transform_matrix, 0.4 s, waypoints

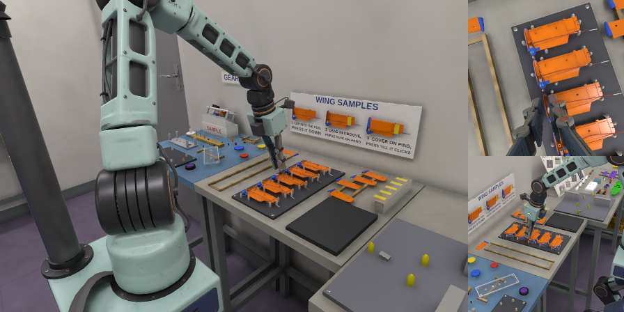R 514 122 49, 27 -3 -96, -4 -100 2, 11. Base. Camera -116 -423 423, 59 71 -38, 75 -66 -7
matrix: 0.961 -0.043 0.272 0.514 -0.037 -0.999 -0.028 0.122 0.273 0.017 -0.962 0.049; gripper: 0.011
base: 0.000 0.000 0.000

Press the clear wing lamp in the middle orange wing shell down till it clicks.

matrix: 0.944 -0.077 0.322 0.510 -0.062 -0.997 -0.055 0.122 0.325 0.032 -0.945 0.035
